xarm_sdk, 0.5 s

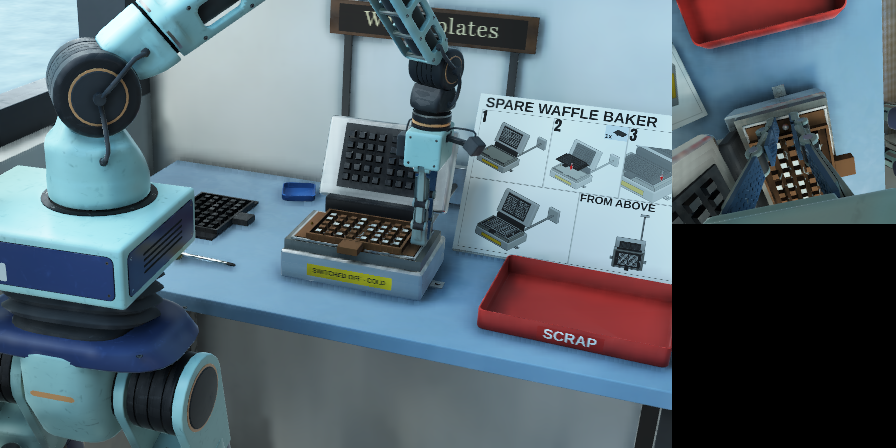R 440 -371 97, -1 1 -100, -100 8 1, 20. Base. Camera -1012 -571 713, 90 22 -39, 25 -97 4
arm.set_servo_cartesian([439.7, -370.5, 97.5, 179.5, 0.5, -94.6])
arm.set_gripper_position(121)
base.move(0.0, 0.0, 0.0)

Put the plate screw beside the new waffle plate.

arm.set_servo_cartesian([439.9, -370.3, 95.0, 179.5, 0.5, -94.6])
arm.set_gripper_position(3)
